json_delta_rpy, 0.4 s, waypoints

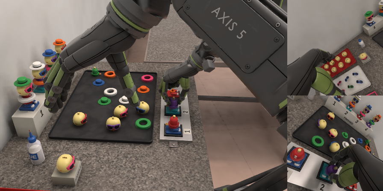R 357 -71 54, 2 3 -100, 99 -11 1, 15, tips 14 31 124, 25 61 126, 6 61 125, -10 43 56, -22 42 51. L 499 309 301, 0 0 -100, -100 0 0, 96, tips 15 12 123, 21 -106 124, 4 -106 125, -13 -107 122, -28 -104 102. Base. Camera 398 653 530, 7 -84 -54, -100 -8 0

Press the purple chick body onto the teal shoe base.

{"right": {"position": {"x": -0.7, "y": 0.4, "z": 3.9}, "rotation": {"roll": 0.1, "pitch": 0.0, "yaw": 0.0}, "grip": 0.01, "thumb": {"thumb_x": 3.1, "thumb_y": 15.3, "thumb_z": -4.4}, "index": {"index_x": -2.6, "index_y": -8.9, "index_z": -2.7}, "middle": {"middle_x": -0.2, "middle_y": -5.9, "middle_z": -2.2}, "ring": {"ring_x": -0.3, "ring_y": -0.6, "ring_z": 0.3}, "little": {"little_x": 0.6, "little_y": -0.4, "little_z": 0.3}}, "left": {"position": {"x": -0.9, "y": -0.2, "z": 0.9}}, "base": {"forward": 0.0, "left": -0.1, "turn_left": 0.0}}
